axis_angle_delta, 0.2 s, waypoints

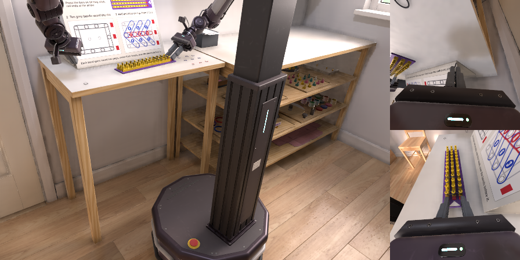R 431 -120 820, 0 82 -58, 100 0 1, 27. L 513 295 850, 47 -48 -74, 71 70 0, 1. Base. Camera -565 760 1216, 58 -63 -51, -71 -70 7

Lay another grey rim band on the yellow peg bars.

right position: -0.4 -0.1 -1.1; rotation: -0.97 0.23 -0.07 1.6
left position: -1.4 -4.2 1.7; rotation: -0.01 0.01 -1.00 6.3; gripper: 0.5
base: 0.0 0.0 0.0
